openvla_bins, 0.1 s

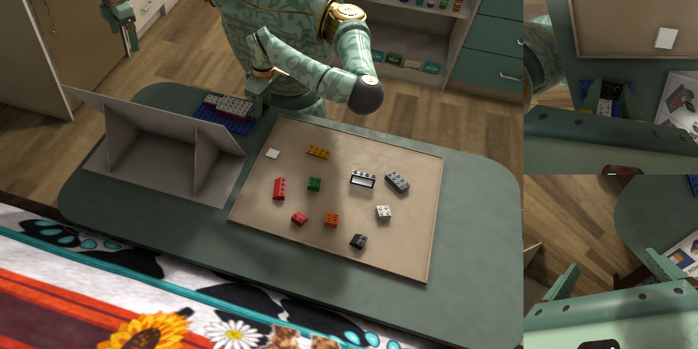R -408 -406 1336, -2 64 77, 64 60 -48, 110. L 1 -194 1303, -1 65 76, -54 64 -55, 30. Base. Camera 957, 2 -64 -77

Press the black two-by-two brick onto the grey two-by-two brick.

128 128 128 128 128 128 255 123 126 137 129 121 122 47 128 128 128
